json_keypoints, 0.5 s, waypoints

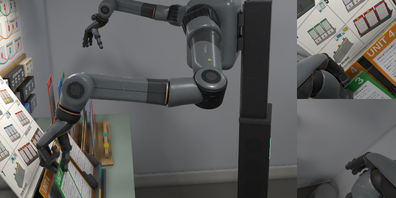R 723 -394 357, 0 0 -100, 91 -42 0, 96, tips 17 -13 122, 29 106 123, 6 107 125, -18 107 121. L 354 671 211, -24 3 -97, -92 -34 21, 0, tips 16 -39 124, 24 -55 125, 6 -55 124, -14 -42 57. Base. Camera -176 1572 689, 29 -92 -28, -96 -29 -4
{"right": {"points": [722.8, -393.7, 477.0, 670.1, -369.6, 356.9, 775.5, -418.2, 357.0], "thumb": [16.9, -12.7, 121.9], "index": [29.1, 106.0, 123.5], "middle": [5.6, 107.0, 124.6], "ring": [-18.0, 106.8, 121.1]}, "left": {"points": [382.7, 666.6, 328.1, 345.3, 667.1, 213.6, 363.6, 674.0, 209.4], "thumb": [15.9, -39.4, 123.6], "index": [24.2, -54.9, 124.7], "middle": [5.6, -54.9, 124.3], "ring": [-13.5, -42.2, 56.5]}, "base": [0.0, 0.0, 0.000]}

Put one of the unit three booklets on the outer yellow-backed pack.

{"right": {"points": [722.8, -393.8, 476.9, 670.2, -369.7, 356.9, 775.5, -418.2, 357.0]}, "left": {"points": [397.9, 673.4, 341.4, 354.0, 671.4, 228.4, 385.4, 683.1, 221.2], "thumb": [16.9, -30.9, 123.7], "index": [25.3, -62.1, 124.8], "middle": [5.6, -62.0, 124.4], "ring": [-13.4, -40.8, 62.4]}, "base": [0.1, 0.1, 0.000]}
